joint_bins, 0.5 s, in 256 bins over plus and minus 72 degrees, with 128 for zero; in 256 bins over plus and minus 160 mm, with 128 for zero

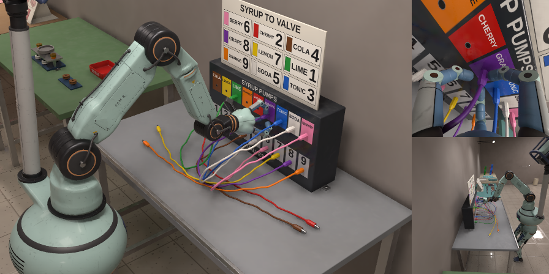R joints 8 34 119 -9 -57 64, 655 -58 197, 98 0 -21, 10 -86 49, 29, tips 0 -22 133, 20 12 133, -19 11 132. Torso joints 305. Base. Camera -477 -1204 1101, 52 68 -52, 79 -61 0

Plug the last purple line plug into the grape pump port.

128 127 128 128 129 128 22 128 132 128 123 125 128 133 125 128 128 128 128 128
